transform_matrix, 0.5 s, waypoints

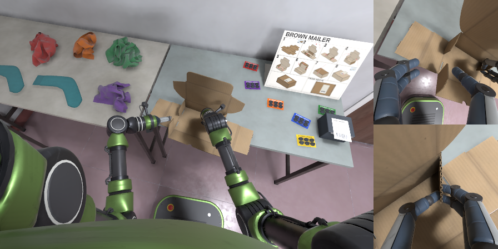R 560 -60 820, 35 -31 -88, -67 -74 0, 0, tips 0 2 141, 12 17 146, -12 16 145. L 494 201 888, 62 -23 -75, 6 -94 34, 64, tips 0 41 146, 12 -40 147, -12 -40 147. Base. Camera 92 11 1642, 46 8 -89, 17 -99 0
right matrix: 0.652 -0.674 0.346 0.560 -0.597 -0.739 -0.313 -0.060 0.467 -0.003 -0.885 0.820; gripper: 0.000; thumb: 0.000 0.002 0.141; index: 0.012 0.017 0.146; middle: -0.012 0.016 0.145
left matrix: 0.785 0.062 0.616 0.494 0.256 -0.939 -0.231 0.201 0.564 0.339 -0.753 0.888; gripper: 0.064; thumb: 0.000 0.041 0.146; index: 0.012 -0.040 0.147; middle: -0.012 -0.040 0.147
base: 0.000 0.000 0.000

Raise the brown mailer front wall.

right matrix: 0.660 -0.672 0.336 0.558 -0.600 -0.741 -0.303 -0.060 0.453 -0.001 -0.892 0.806; thumb: 0.000 0.020 0.129; index: 0.012 -0.004 0.139; middle: -0.012 -0.002 0.138
left matrix: 0.635 -0.142 0.760 0.438 -0.088 -0.990 -0.111 0.143 0.768 0.003 -0.641 0.887; gripper: 0.060; thumb: 0.000 0.040 0.146; index: 0.012 -0.038 0.146; middle: -0.012 -0.039 0.147
